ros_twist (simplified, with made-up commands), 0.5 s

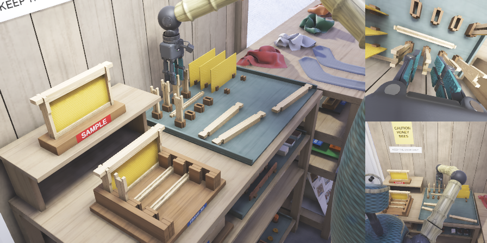R 903 -275 987, -1 1 -100, 0 100 1, 36. Base. Camera 83 707 1614, 53 -65 -55, -80 -60 -5

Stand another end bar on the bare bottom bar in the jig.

twist: {linear: {x: 0.000, y: -0.001, z: -0.001}, angular: {x: 0.00, y: 0.00, z: 0.00}}
gripper: {position: 0.000}
cmd_vel: {linear: {x: 0.000, y: 0.000}, angular: {z: 0.000}}
